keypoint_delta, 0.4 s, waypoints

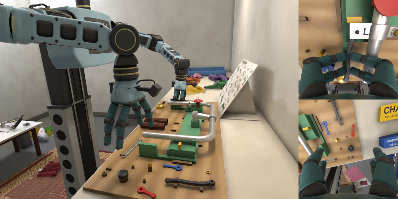R -59 199 438, -1 100 0, -54 0 -84, 112, tips 19 -66 131, 19 66 131, -19 66 131, -19 -66 131. L 156 309 1018, -6 100 2, -33 0 -95, 4, tips 19 10 108, 19 -10 109, -19 -10 108, -19 10 108. Base. Camera 364, -2 26 96, 100 6 0

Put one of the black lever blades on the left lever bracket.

R500500500t500500500i500500500m500500500r500500500 L500500500498500493503500507t500503500i500495500m500495500r500503500 B500500500
